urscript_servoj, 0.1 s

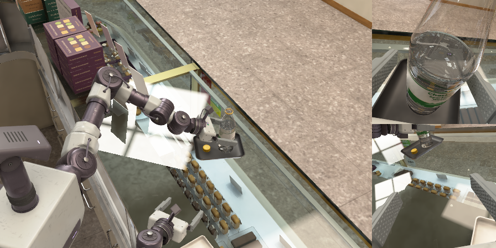R joints 80 10 -83 117 -31 -27 -86, 409 254 133, 16 91 -37, 98 -17 0, 104. L joints 48 107 -75 108 -2 -27 -73, 467 685 87, 79 44 -42, 48 -88 0, 104. Torso joints 919. Camera 638 -494 1224, -21 70 -68, 96 29 0
servoj([1.4015, 0.1811, -1.4434, 2.0411, -0.5333, -0.4698, -1.5010]) # right
rq_move(0) # right
servoj([0.8357, 1.8659, -1.3157, 1.8779, -0.0285, -0.4760, -1.2657]) # left
rq_move(0) # left
set_torso([0.919])

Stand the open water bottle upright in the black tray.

servoj([1.4019, 0.1822, -1.4431, 2.0452, -0.5338, -0.4723, -1.4996]) # right
servoj([0.8338, 1.9250, -1.3319, 1.9526, -0.0101, -0.4940, -1.2566]) # left
